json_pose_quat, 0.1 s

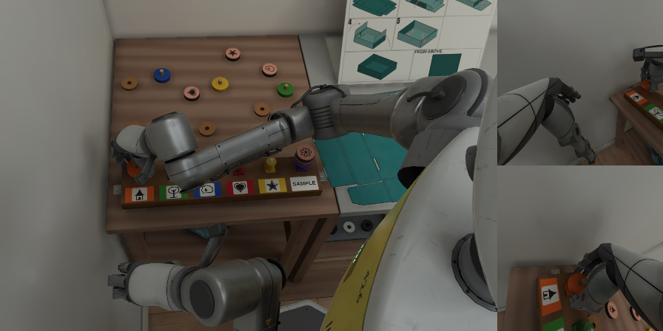R 605 -146 845, 0 -2 -100, 100 -10 0, 42, tips 14 21 134, 27 79 136, 7 80 135, -11 46 61. L 409 46 926, 19 -29 -94, -86 -51 -2, 104, tips 9 10 133, 25 -112 135, 6 -113 135, -11 -113 131. Base. Camera 202 209 1718, 19 -48 -86, -88 -47 7
{"right": {"position": [0.605, -0.146, 0.845], "rotation": [0.006, 0.741, 0.671, -0.005], "gripper": 0.042, "thumb": [0.014, 0.021, 0.134], "index": [0.027, 0.079, 0.136], "middle": [0.007, 0.080, 0.135], "ring": [-0.011, 0.046, 0.061]}, "left": {"position": [0.409, 0.046, 0.926], "rotation": [0.080, 0.854, -0.488, 0.158], "gripper": 0.104, "thumb": [0.009, 0.010, 0.133], "index": [0.025, -0.112, 0.135], "middle": [0.006, -0.113, 0.135], "ring": [-0.011, -0.113, 0.131]}, "base": [0.000, 0.000, 0.000]}

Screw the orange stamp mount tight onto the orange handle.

{"right": {"position": [0.605, -0.148, 0.845], "rotation": [0.002, 0.549, 0.836, -0.001], "gripper": 0.051, "thumb": [0.013, 0.017, 0.134], "index": [0.026, 0.084, 0.136], "middle": [0.007, 0.085, 0.135], "ring": [-0.011, 0.045, 0.065]}, "left": {"position": [0.410, 0.046, 0.926], "rotation": [0.080, 0.855, -0.488, 0.158]}}
